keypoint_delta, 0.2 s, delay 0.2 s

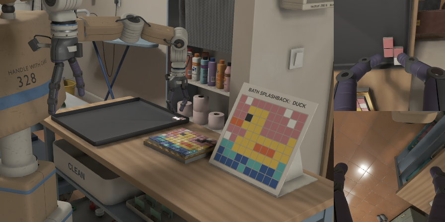R -227 331 1073, 0 100 0, 27 0 96, 126, tips 0 -74 146, 0 74 147. L 53 630 1921, 0 100 -1, 80 1 60, 22, tips 0 20 146, 0 -18 146. Base. Camera 688, 0 32 95, 100 -1 0

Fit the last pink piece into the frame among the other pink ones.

R500500500i500500500 L500503500504500502496500497t500501500i500498500 B500500500
